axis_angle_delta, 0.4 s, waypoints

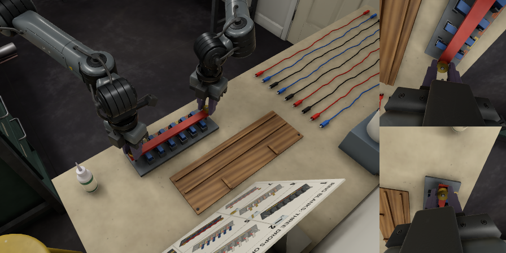R 317 -122 67, 0 -1 -100, -87 -50 0, 23. L 278 133 67, 0 0 -100, -88 -47 0, 26. Base. Camera 747 -177 710, -53 28 -80, 47 88 0

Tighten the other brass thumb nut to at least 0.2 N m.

right position: 0.0 0.3 0.0; rotation: 0.01 -0.01 -1.00 48.2; gripper: 0.0
left position: 0.1 0.1 0.0; rotation: 0.01 0.00 -1.00 45.2; gripper: 0.0
base: 0.0 0.0 0.0
